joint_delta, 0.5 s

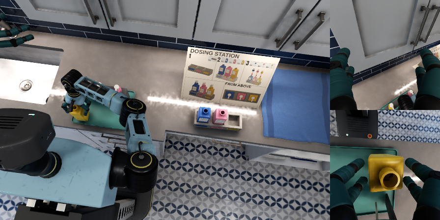R joints 54 -12 -79 62 -111 84 156, 348 164 105, -28 17 -94, -3 98 18, 67, tips 19 -42 131, 19 41 131, -19 41 131, -19 -41 131. L joints 39 57 11 137 -104 77 -68, 452 218 601, 84 -49 -24, -50 -86 1, 112, tips 19 66 131, 19 -66 131, -19 -66 131, -19 66 131. Torso joints 919. Base. Camera 29 -307 1201, 32 4 -95, 13 -99 0

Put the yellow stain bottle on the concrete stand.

R500502500503500501501475t500513500i500488500m500488500r500512500
